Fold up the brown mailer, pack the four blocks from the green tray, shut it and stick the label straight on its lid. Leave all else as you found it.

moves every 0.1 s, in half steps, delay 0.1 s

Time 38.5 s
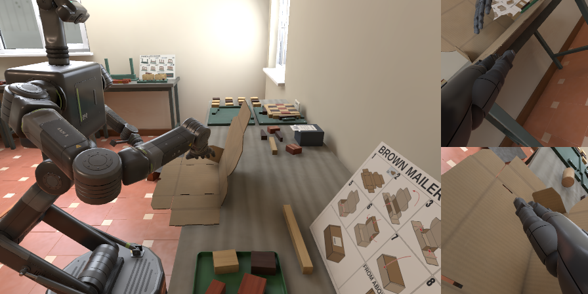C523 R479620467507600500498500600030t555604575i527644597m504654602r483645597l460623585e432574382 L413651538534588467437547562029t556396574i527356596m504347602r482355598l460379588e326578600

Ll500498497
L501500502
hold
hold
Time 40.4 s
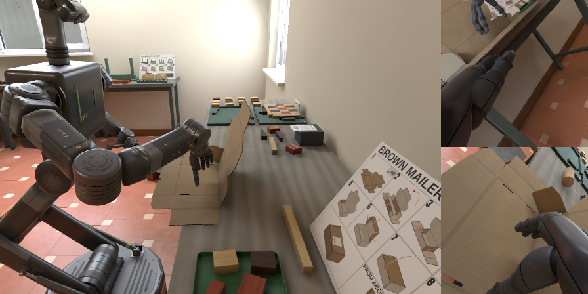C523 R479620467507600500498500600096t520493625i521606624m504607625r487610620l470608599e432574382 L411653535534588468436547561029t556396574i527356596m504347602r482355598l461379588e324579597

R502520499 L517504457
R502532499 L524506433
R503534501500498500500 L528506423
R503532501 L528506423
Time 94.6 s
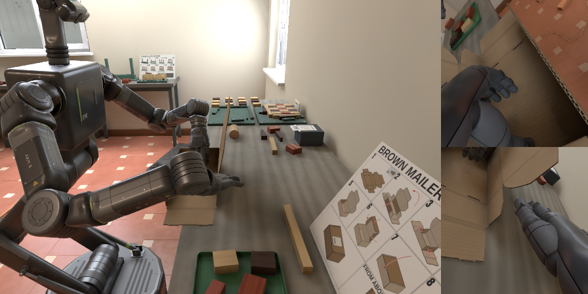C523 R494612407507598517540482590030t555604574i527643597m504653602r482645597l460621588e410591373 L475622495507600500502500600070t515496624i521411625m504411625r487411622l473412609e425601570

R531580520502490499500 L492534498
R530584523503490498500 L494526502
R509574535502492499500 L497518502
R482560551501494497500 L497518502
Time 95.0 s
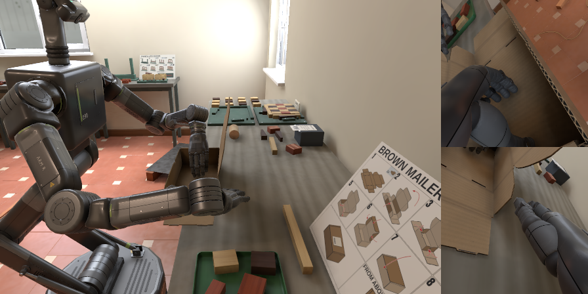C523 R500629411506598520534479592030t555604574i527643597m504653602r482645597l460621588e415596381 L474629495507600500502500600070t515496624i521411625m504411625r487411622l473412609e422603570

R452534540499496498500 L497518502
R434510513497494499500 Li499499500
R427494503496492501500 Lt501499500i500498500
R426492516497490502500l500502497 Li500498500
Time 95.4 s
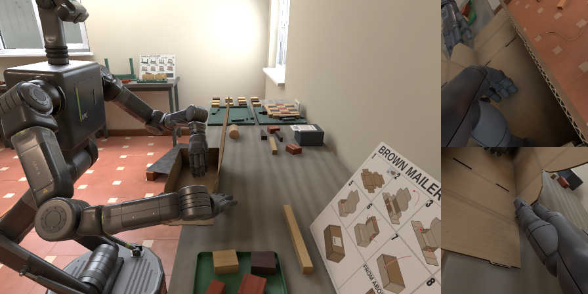C523 R489635417507598518530481593030t555604574i527643597m504653602r482645597l460621588e408601382 L474629494507600499502501600070t514497624i521412625m504411625r487411622l473412609e422604570

R429492534497498502500
R432492546497510502500
R438492554497520502500 Li500497501
R444494560497526502500 Lt502498501
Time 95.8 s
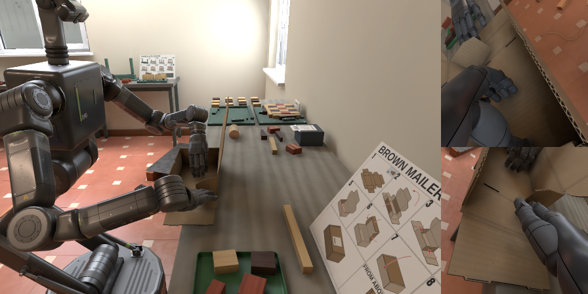C523 R475634424506599515533484593030t555604574i526643597m504653602r482645597l461621588e396604377 L474629494507600499502501600070t514497624i521412625m504411625r487411622l473412609e422604570

R456494566497528502500i502500499 Li500496501
R467494576497528502500i501500500 Li500496500
R484492579497530502500i499500500 L499518503i500494499
R497494582495532503500i499500500m502501499e512536553 Lt501496500i500498499m500501500
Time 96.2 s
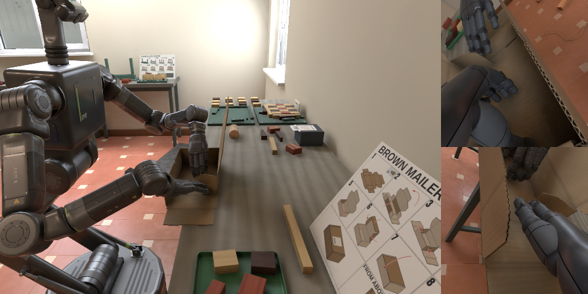C523 R466633438507599511551487585030t555604574i528643597m503653603r482645597l461621588e386608378 L474629495507600499502501600069t514496625i521412626m504411625r487411622l473412609e422604570

R515494582495536506500e530540569 Lt501491500i500502500m500503500
R527494576493536507500e543534574 Lt501487500i500504501
R517496532497516502500 Lt501489500i500504500
R492500474502488496500r500500501 Lt501494500i500503500m500499500
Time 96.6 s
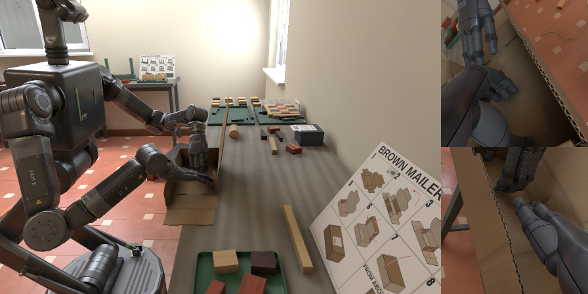C523 R468632454505600506571492570030t555604574i527643597m505654602r483644598l461621588e391616391 L474629495507600499502501600066t514493625i521411626m504413625r487411622l473412609e422604570

R480504431507468495500m499500500 Lt501498500
R486504420507464495500r499500500 Lt501500500i500502500
R505504419507466495500 Lt501500500m500499500
R519504422505468497500e506470462 Lt501500500i500499500
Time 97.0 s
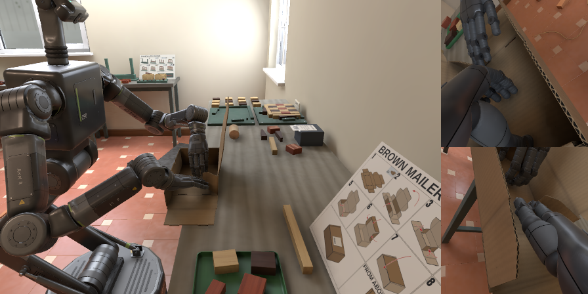C523 R466632440507599511554487583030t555604574i527643597m505654602r482644598l461621588e387611381 L474629494507600499502501600065t514493624i520413625m504412625r487411622l473412609e422604570

R534502429504470499500 Lt501500500
R543502435503472501500 Lt501501500m500499500
R528500423502480499500
R496500409
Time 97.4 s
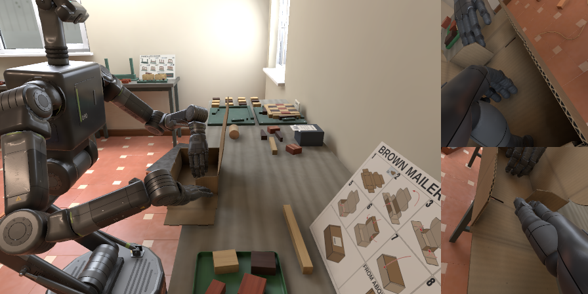C523 R473633425506599515536484592030t555604574i527643597m504654602r482645598l461621588e391605375 L474629494507600499502501600066t514493624i521413625m504412625r487411622l473411609e422604570

R466500404501502502500
R450500413502506503500
R429500449506512508500
R408500497511520512500
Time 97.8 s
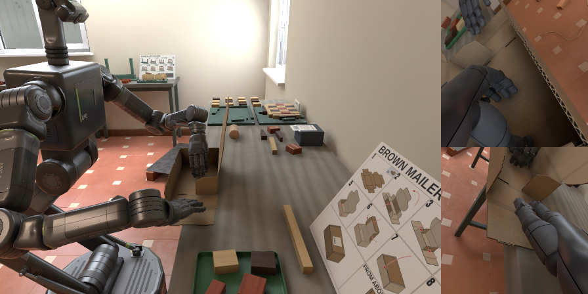C523 R467633408505598517536482592030t555604574i527643597m504654602r482645598l461621588e384599368 L474629494507600499502501600066t514493624i520413625m504411625r487411622l473411609e422604570

R397500527512524514500e386494496
R394500533512524514500e385496508
R394500533515524514500
R394502533516524516500
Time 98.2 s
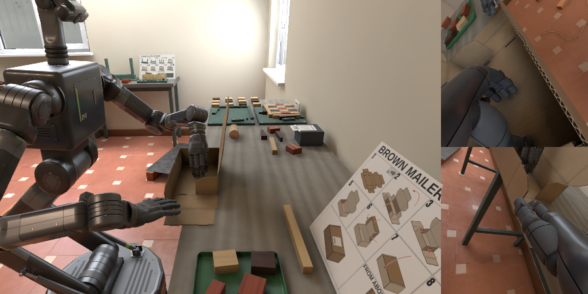C523 R446633410501597524551479583030t555604574i527643597m504654602r482645598l461621588e361597366 L474629494507600499502501600066t514493624i520413625m504411625r487411622l473411609e422604570

R400500541515524514500
R412502552512520514500 Lt501502501
R452502569507514510500
R500500585
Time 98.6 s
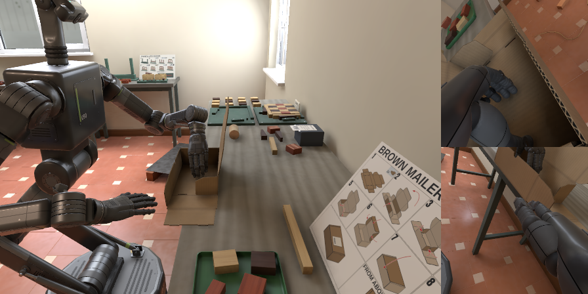C523 R423633420496594535568477570030t555604574i527643597m504654602r482645598l460621588e337596373 L474629494508600499502500600066t514493624i520413625m504411625r487411622l473411609e422604570

R542494558504498509500
R566488508505496518500e598522470
R580482482507494532500l499502497e628512461
R584476484505492543500
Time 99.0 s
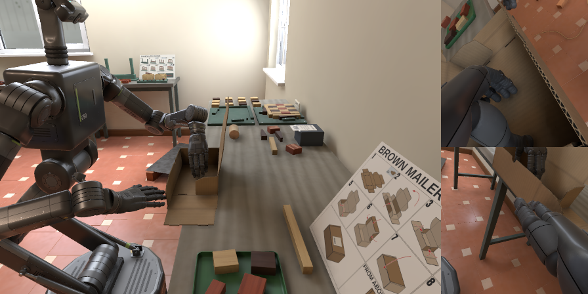C523 R431632428487592538569481570030t555604574i527643597m504654602r482644598l460621587e347600372 L474629494508600500502500600066t514493625i520413625m504411625r487411622l473411609e422604569

R584474503501492548500
R582476524497492546500l500502497
R569476548489492541500
R551472564483490538500
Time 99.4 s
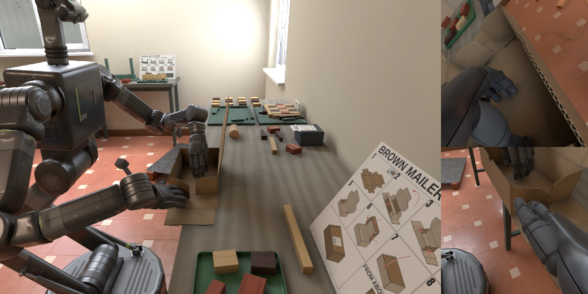C523 R446627430455582536567505574029t555604574i527643597m505653603r482644598l460621588e378601368 L474629494508600500502500600066t514493625i520413625m504411625r487411622l473411609e422604570

R522474575481494532500e603498534
R491478576485500525500
R463482566490502517500i501500500
R447484553493504512500
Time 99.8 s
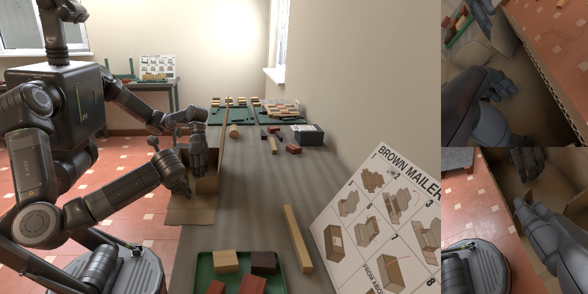C523 R449622443438574525561526574030t555604574i526643597m504654602r482644598l461621588e400601375 L474629494507600500502500600066t515493625i521413625m504411625r487411622l473411609e422604570

R471494522499502506500
R520504484504498495500
R548510453507496488500i502500501
R545512435509496482500
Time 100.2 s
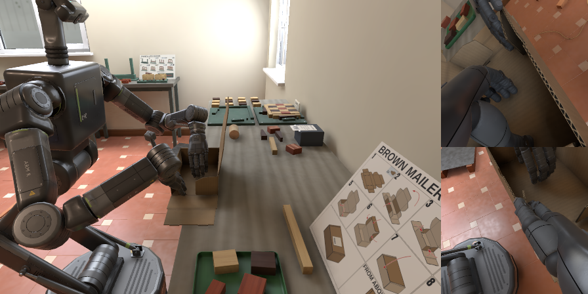C523 R444621447435572524561530573030t555604574i527643596m504654602r482644598l461621588e400602376 L474629494508600500502500600066t514493625i520413625m504411625r487411622l473411609e422604569

R518516430514502474500e443498473
R487520427518508466500i499499500e400502467
R460512421514506474500
R452496412505502487500
